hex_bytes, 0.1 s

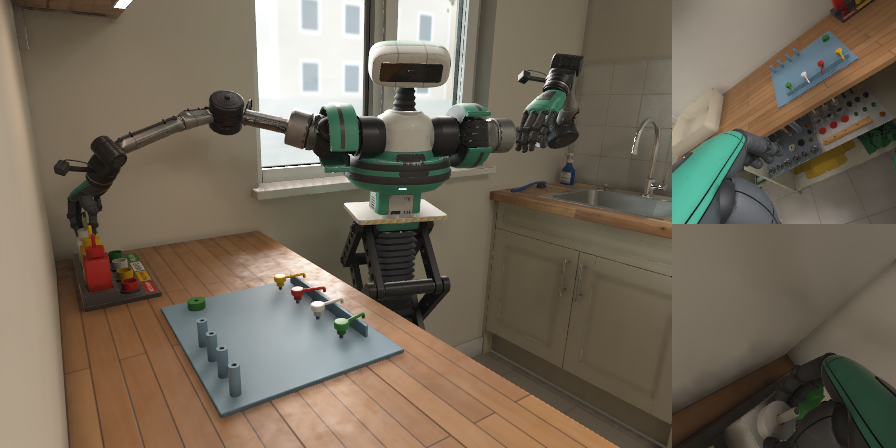R -622 307 1088, -1 100 -1, -86 0 51, 31, tips 15 23 124, 24 70 125, 6 69 125, -10 41 57, -22 41 51. L 491 101 1143, 0 100 0, 75 0 66, 96, tips 15 12 123, 21 -106 124, 4 -106 125, -13 -107 122, -28 -104 102. Base. Camera 438, 0 26 97, 100 0 0

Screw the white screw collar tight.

800800800800800800D648008008008008008008008008007F48167F9800800800800800800800800800000800800800800800800800800800800800800800800800800800800
